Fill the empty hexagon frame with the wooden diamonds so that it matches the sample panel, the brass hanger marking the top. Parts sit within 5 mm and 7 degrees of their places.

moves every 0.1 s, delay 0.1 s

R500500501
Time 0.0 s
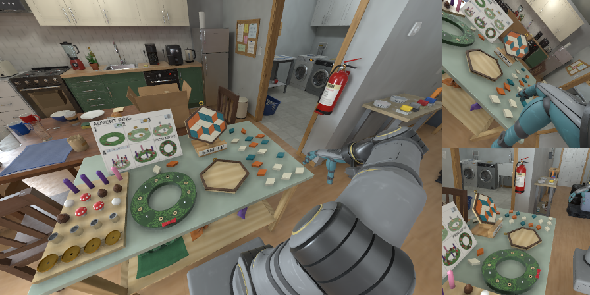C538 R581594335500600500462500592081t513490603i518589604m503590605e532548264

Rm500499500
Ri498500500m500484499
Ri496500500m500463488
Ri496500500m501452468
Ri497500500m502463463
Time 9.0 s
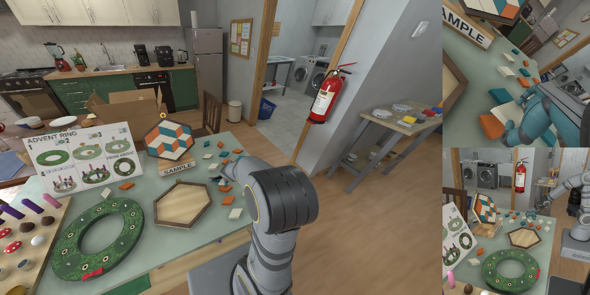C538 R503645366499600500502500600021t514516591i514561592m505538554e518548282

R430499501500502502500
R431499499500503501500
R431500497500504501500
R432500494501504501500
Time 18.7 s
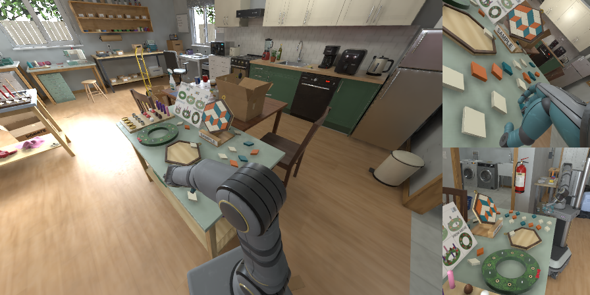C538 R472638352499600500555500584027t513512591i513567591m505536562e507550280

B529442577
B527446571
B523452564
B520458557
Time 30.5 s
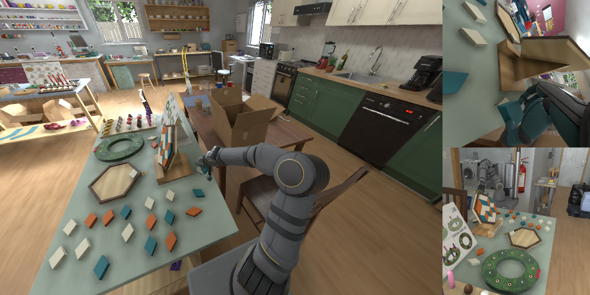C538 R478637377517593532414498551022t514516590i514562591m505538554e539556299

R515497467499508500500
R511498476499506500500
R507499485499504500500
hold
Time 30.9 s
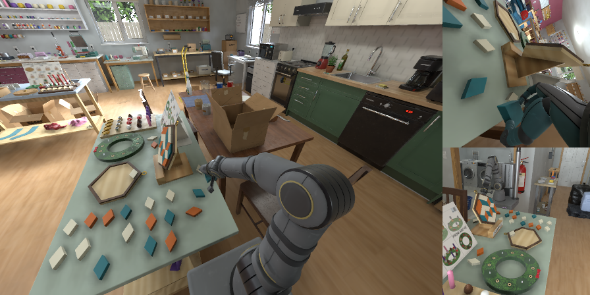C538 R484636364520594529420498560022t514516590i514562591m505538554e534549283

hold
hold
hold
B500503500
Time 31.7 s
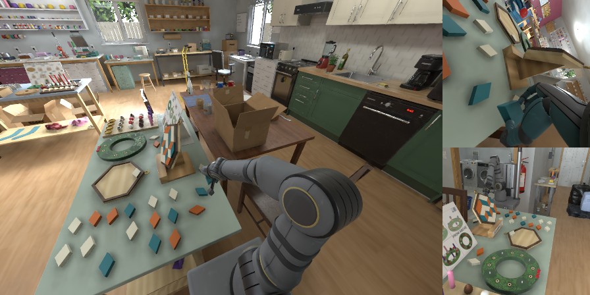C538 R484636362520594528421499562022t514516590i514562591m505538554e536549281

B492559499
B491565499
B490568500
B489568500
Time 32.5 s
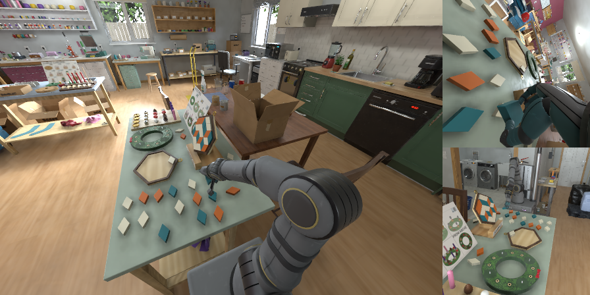C538 R485636363521594528421499562022t514516590i514562591m505538554e537549283

B497525500
B499512500
B500509500
B502516500
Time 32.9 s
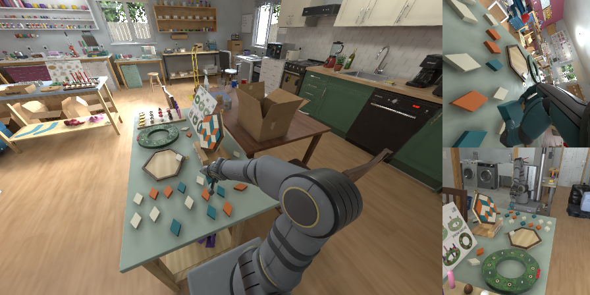C538 R485636363521594528421499562022t514516590i514562591m505538554e535549281

B503531500
B504545500
B505555500
B505563500
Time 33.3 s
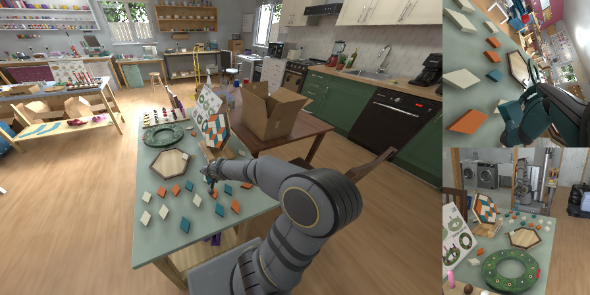C538 R484636362520594528421499562022t514516590i514562591m505538554e534549281

B506567500
Rt499503500 B506569500
B506567500
B506562500
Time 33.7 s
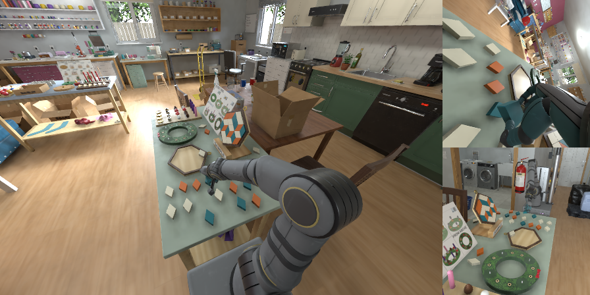C538 R485636362520594528421499562022t514516591i514562591m505538554e538549282

B505555498
B503544499
B501531500
B501516501
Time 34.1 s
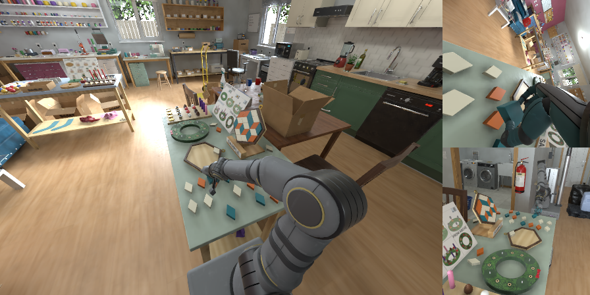C538 R487636362521594528421499562022t513515591i514562591m505538554e541549280

hold
hold
hold
hold
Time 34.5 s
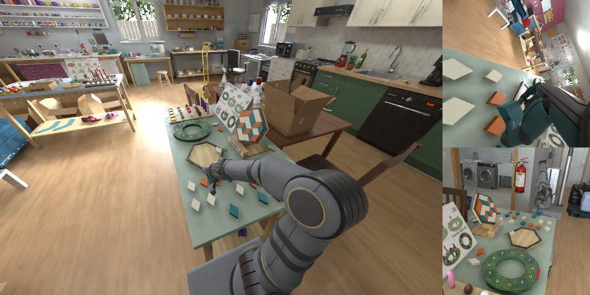C538 R487636362520594528421499562022t513515591i514562591m505538554e539550279

R501499497
R502499497
hold
hold
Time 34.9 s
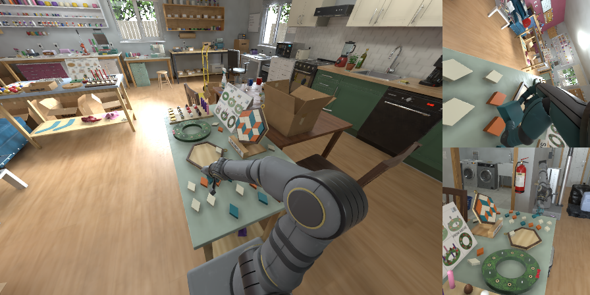C538 R487636362520594528421499562022t513515591i514562591m505538554e539550279

R502500499
R502502507500503500500
R502503517500507500500
R502504526500510500500e472500520
R502503531500511500500
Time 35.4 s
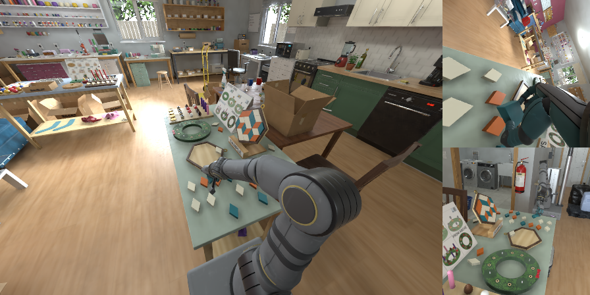C538 R487637364521594527423499564022t513515591i514562591m505538554e536549281

R503504532500511500500
R504506533500511500500
R504508542500514499500
R504511554501518499500
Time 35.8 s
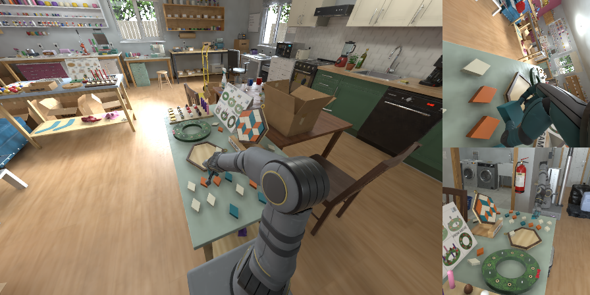C538 R487639375524594524432499573022t513515591i514562591m505538554e531551290

R503513562501520498500
R503514563502520498500e490538559
R503514555502518498500
R503514545502515498500
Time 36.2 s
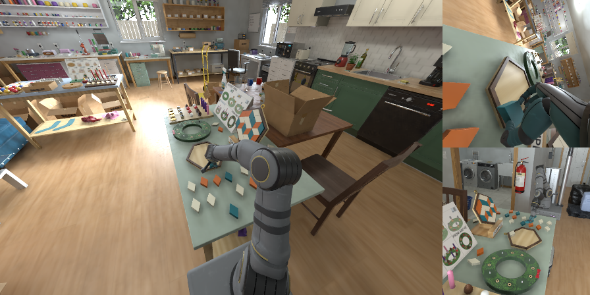C538 R488643394530594518449500586022t513515591i514562591m505538554e530559307

R502515529501510499500
R502515516
R502512506501502500500
hold
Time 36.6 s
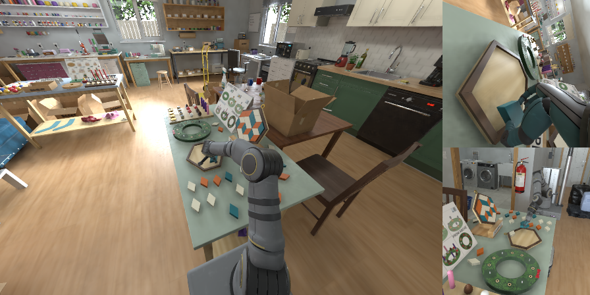C538 R488648406534593515461500592022t513515591i514562591m505538554e527569317

hold
hold
R501500499
hold
hold
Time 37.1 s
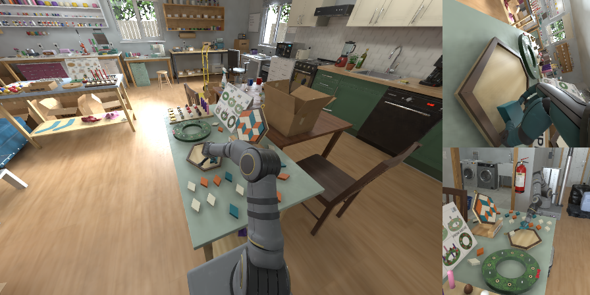C538 R488649407534593515462499592022t513515591i514562591m505538554e526569318

hold
hold
R503500498
hold
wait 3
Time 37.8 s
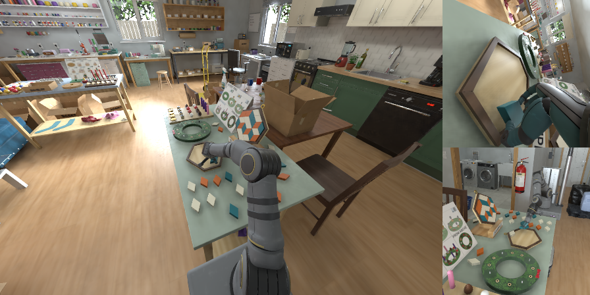C538 R489649407534593515462499592022t513515591i514562591m505538554e526569318

R504505498501501499500
R507510497t501504499
R507514497501501498500
R506513498
R505510499
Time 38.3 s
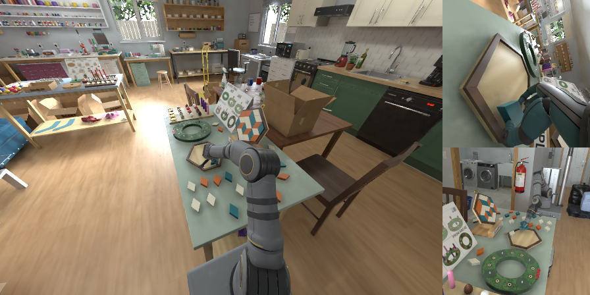C538 R490651406535592516463499593022t513515591i514562591m505538554e526569318

R505507499
R505504498
R505502498
hold
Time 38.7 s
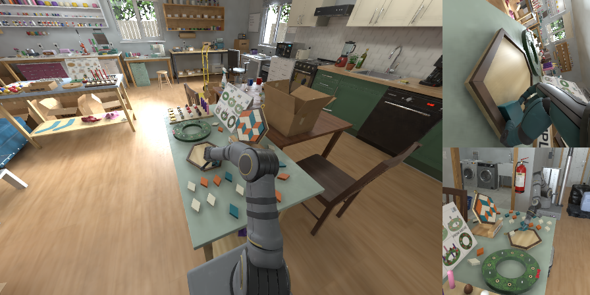C538 R491655406536592516463499593022t514515591i514562591m505538554e525570318

hold
hold
Rt500503499i500497499
Rt500501500i500499500
Rt500499500i500501500
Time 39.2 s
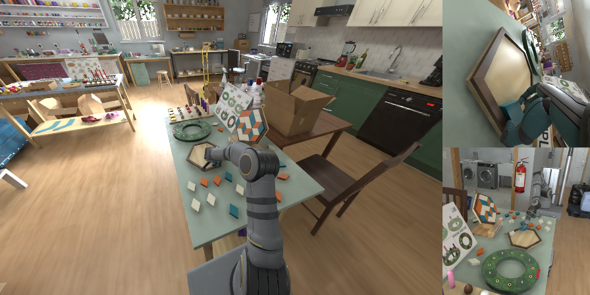C538 R492655406536592516463499593022t514516591i514562591m505538554e526570318

Rt500498500i500501500
Rt500497500i500502500
R502498500t498497500i500502500
R503489499500501501500t500498500i500502500
R507479499501503502500t500499500m500500501
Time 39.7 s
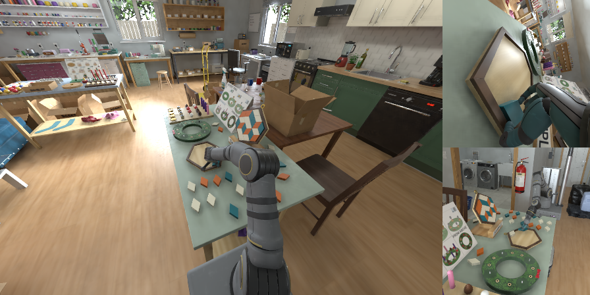C538 R492655406537592516463499593026t514513591i513565592m505538554e526570318

R520478498502508505500m500499504
R535484497503513508500m500499506
R546492497503518510500m500499506
R551497497503520511500m500500504e513493491
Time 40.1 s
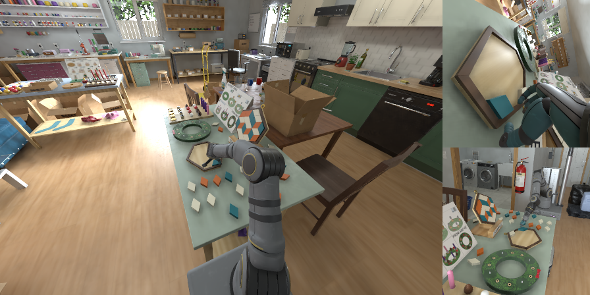C538 R497648406533593515470496595027t514512591i513566592m505537557e528566314

R552499497502521511500m500500503
R552500496502521511500
R552499496501522511500
R552500496501522511500
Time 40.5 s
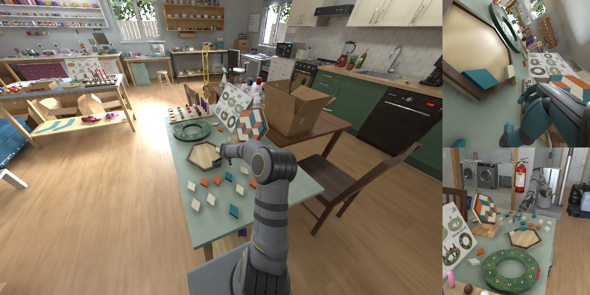C538 R513648405524596511494490599027t514512591i513566592m505536562e532563311

R552500496500522511500
R553500496500522510500
R552500496499522510500
R552500497499521509500
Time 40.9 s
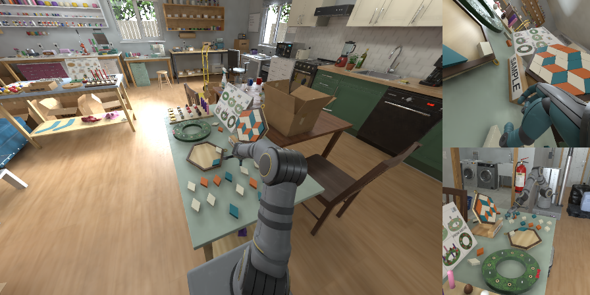C538 R530648403514599506521491597027t514512591i513566592m505536562e536562308

R550500497498521509500e517506502
R548501497498520508500e517507503
R540507497498517507500
R531514497498513505500
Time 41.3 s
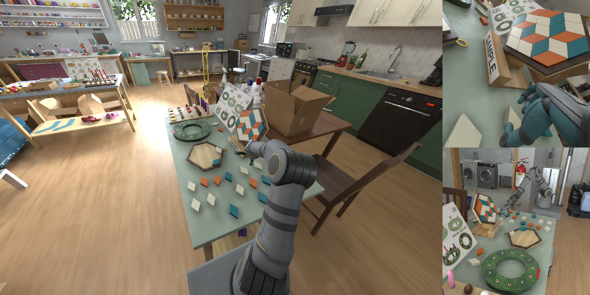C538 R546647402504600502545496589027t514512591i513566592m505536562e542563308

R519518498
R510517499499504502500
R504511500
R502506500
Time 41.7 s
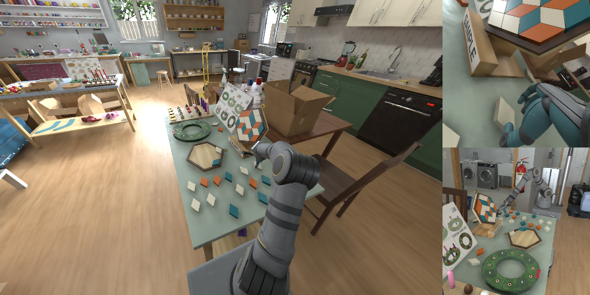C538 R554653402500600500555500584027t514512591i513566592m505536562e545566310

hold
hold
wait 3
R500504500500500499500
R499507500500499499500
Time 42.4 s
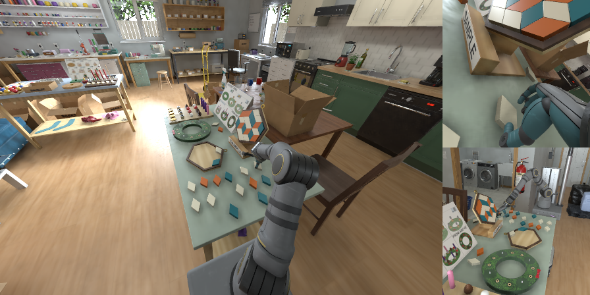C538 R554654402499600500555500583027t514512591i513566592m505536562e545566310

R499510500
R500509499
R501506499
hold
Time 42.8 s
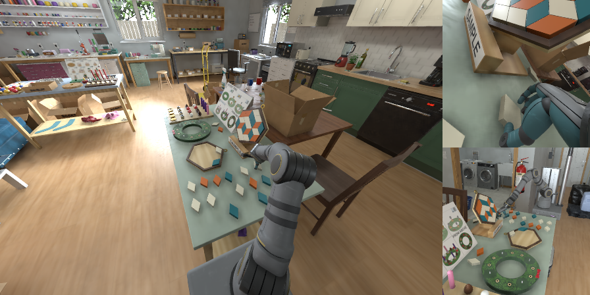C538 R554656402500600500555500584027t514512591i513566592m505536562e545567312

hold
hold
Rt500505500i500495500
hold
Rt500505500i500495500
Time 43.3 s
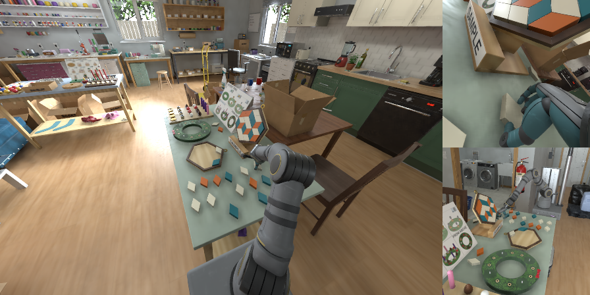C538 R553657402500600500555500584024t514514591i513564592m505536562e545567312

Ri501495500
Rt499498500i500499500
Rt500500499i501497499m500500499
Rt500502499i500497498m500500497
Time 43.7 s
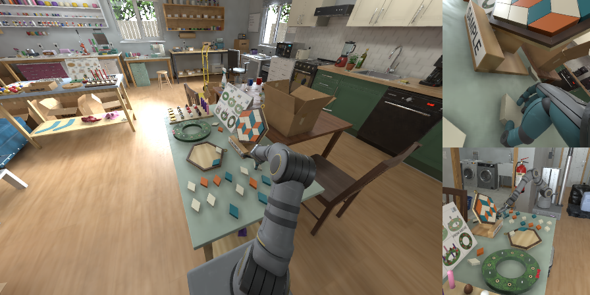C538 R553657402500600500555500584021t513515591i514561592m505536562e545567312

Rt501504499i501495499
R501495499t500504499m500500497
R501484499m500500497
R492473500
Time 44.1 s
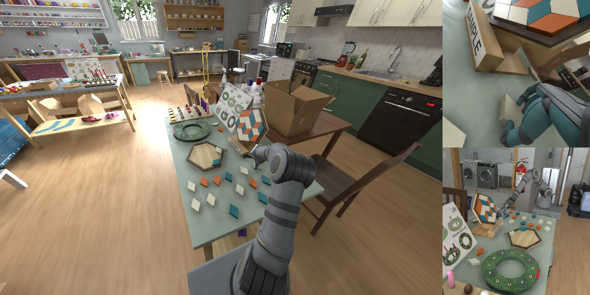C538 R553656402500600500555500584021t514515591i514561592m505536559e545567312

R477467502500501500500m500500497
R457472504
R442483506501501501500
R433493510501502501500m500501498e475506515
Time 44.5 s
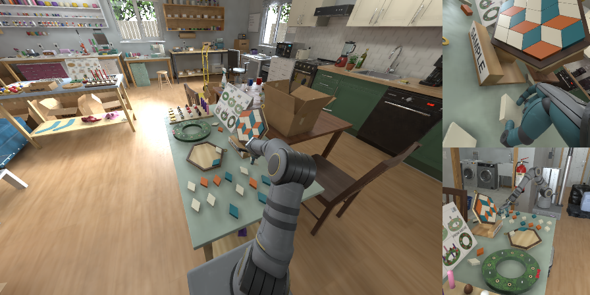C538 R544647403500600500555500583021t514516591i514561592m505536556e542564309

R431498516
R432500522500503501500
R433501526501503501500
R436501528501503501500
